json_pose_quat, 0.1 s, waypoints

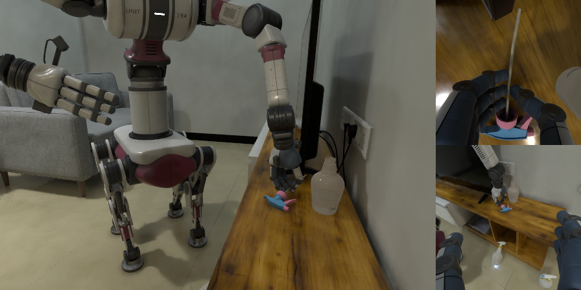R 587 -234 328, 21 90 -39, 98 -22 3, 126, tips 0 -75 145, 23 74 147, 0 74 147, -23 74 147. L 637 267 35, 1 23 -97, 97 22 6, 1, tips 0 11 145, 23 -8 146, 0 -8 146, -23 -7 147. Camera 1196 -312 404, -83 47 -28, 49 87 0
{"right": {"position": [0.587, -0.234, 0.328], "rotation": [0.338, -0.644, -0.527, -0.439], "gripper": 0.126, "thumb": [0.000, -0.075, 0.145], "index": [0.023, 0.074, 0.147], "middle": [0.000, 0.074, 0.147], "ring": [-0.023, 0.074, 0.147]}, "left": {"position": [0.637, 0.267, 0.035], "rotation": [0.068, -0.616, -0.780, -0.092], "gripper": 0.001, "thumb": [0.000, 0.011, 0.145], "index": [0.023, -0.008, 0.146], "middle": [0.000, -0.008, 0.146], "ring": [-0.023, -0.007, 0.147]}}

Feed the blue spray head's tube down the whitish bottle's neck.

{"left": {"position": [0.636, 0.266, 0.036], "rotation": [0.067, -0.620, -0.776, -0.093], "gripper": 0.000, "thumb": [0.000, 0.001, 0.141], "index": [0.023, -0.004, 0.145], "middle": [0.000, -0.002, 0.144], "ring": [-0.023, 0.000, 0.144]}}
